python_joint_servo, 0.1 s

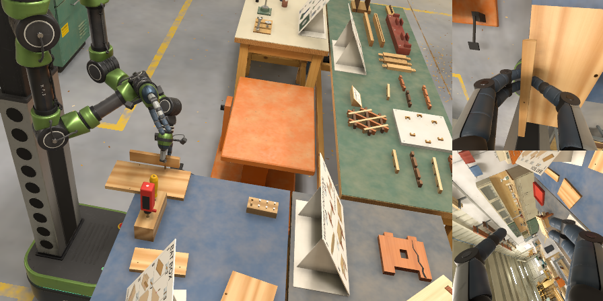R joints -39 -7 122 -115 -91 -101, 455 -217 1241, 60 -75 -28, 5 39 -92, 70, tips 0 -44 145, 12 43 147, -12 43 147. L joints -23 -5 95 31 -78 111, 396 43 860, -3 13 -99, 2 -99 -13, 9, tips 0 12 144, 12 -14 146, -12 -14 146. Torso joints 764. Base. Camera 758 -1344 2108, -6 77 -64, 98 16 9
right.servo_j([-0.686, -0.131, 2.136, -2.008, -1.590, -1.756])
right.gripper.move(0.070)
right.move_thumb(0.000, -0.044, 0.145)
right.move_index(0.012, 0.043, 0.147)
right.move_middle(-0.012, 0.043, 0.147)
left.servo_j([-0.403, -0.087, 1.655, 0.537, -1.359, 1.945])
left.gripper.move(0.009)
left.move_thumb(0.000, 0.012, 0.144)
left.move_index(0.012, -0.014, 0.146)
left.move_middle(-0.012, -0.014, 0.146)
torso.move(0.764)
base.move(0.000, 0.000, 0.000)

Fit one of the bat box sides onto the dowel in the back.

right.servo_j([-0.686, -0.131, 2.136, -2.008, -1.591, -1.755])
left.servo_j([-0.400, -0.085, 1.636, 0.541, -1.350, 1.929])
left.gripper.move(0.000)
left.move_thumb(0.000, -0.018, 0.127)
left.move_index(0.012, 0.013, 0.132)
left.move_middle(-0.012, 0.014, 0.131)
base.move(0.000, 0.000, -0.001)
